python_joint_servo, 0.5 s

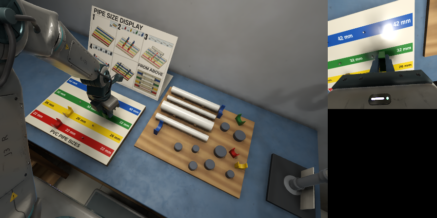R joints -26 35 -6 117 6 28 24, 478 162 862, 1 -1 -100, -14 -99 1, 15. Torso joints 537. Base. Camera 209 -158 1493, 53 17 -83, 43 -90 9
arm.servo_j([-0.460, 0.614, -0.104, 2.039, 0.103, 0.492, 0.422])
arm.gripper.move(0.015)
torso.move(0.537)
base.move(0.000, 0.000, 0.000)

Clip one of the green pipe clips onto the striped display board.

arm.servo_j([-0.492, 0.638, -0.074, 1.988, 0.063, 0.517, 0.377])
arm.gripper.move(0.000)
